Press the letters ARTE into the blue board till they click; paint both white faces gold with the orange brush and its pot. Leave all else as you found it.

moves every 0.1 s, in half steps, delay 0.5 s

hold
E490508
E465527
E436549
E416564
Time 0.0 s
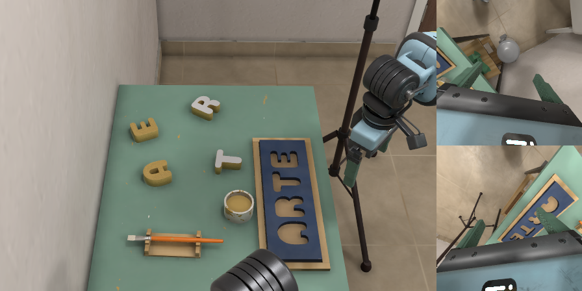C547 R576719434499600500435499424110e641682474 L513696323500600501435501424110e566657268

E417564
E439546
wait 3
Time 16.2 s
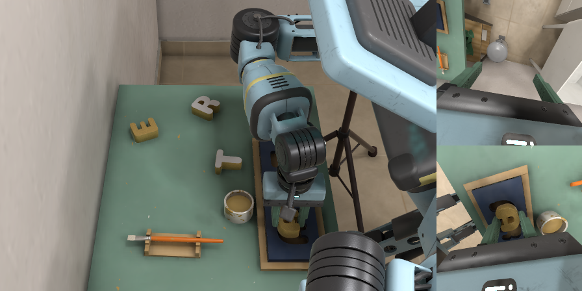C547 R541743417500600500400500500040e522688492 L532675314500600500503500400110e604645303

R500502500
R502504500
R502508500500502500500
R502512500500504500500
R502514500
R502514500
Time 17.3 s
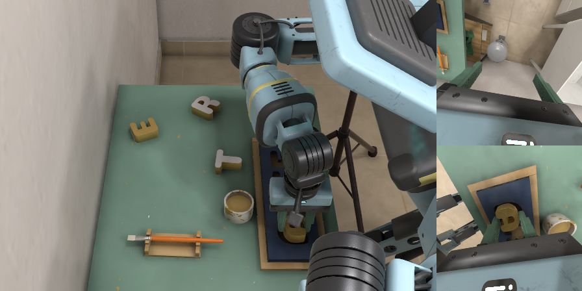C547 R542746416500600500400500501040e522689491 L532675314500600500503500400110e604645303

hold
hold
hold
hold
hold
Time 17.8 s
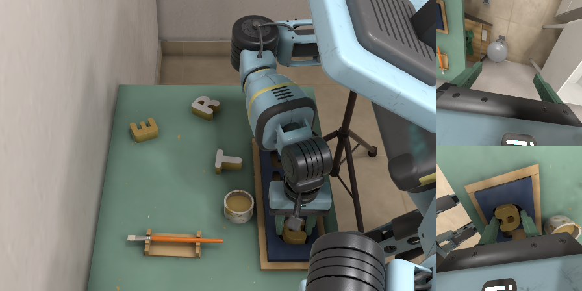C547 R543749416500600500400500501054e522691491 L532675314500600500503500400110e604645303

hold
hold
hold
hold
R500494500
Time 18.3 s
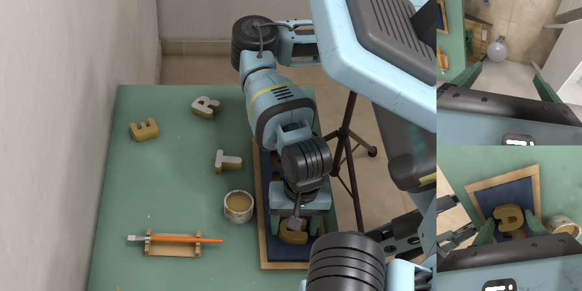C547 R542749416500600500400500501065e522691491 L532675314500600500503500400110e604645303

R500488500
R500482500
R502480500
R504484500
R506488500
hold
R502498500500500500477
R502502500
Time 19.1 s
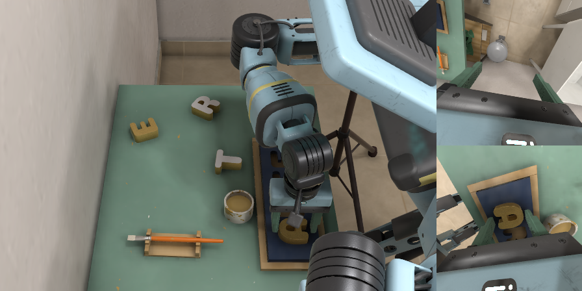C547 R543745416500600500400500501065e522689491 L532675314500600500503500400110e604645303

R502504500500500500463
R500508500
R500512500500500500480
R500514500
R500512500
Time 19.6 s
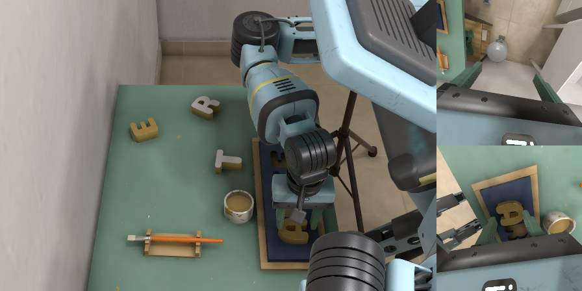C547 R544744416500600500400500501042e522688490 L532675314500600500503500400110e604645303

R500510502
R500510502
hold
hold
R500502504
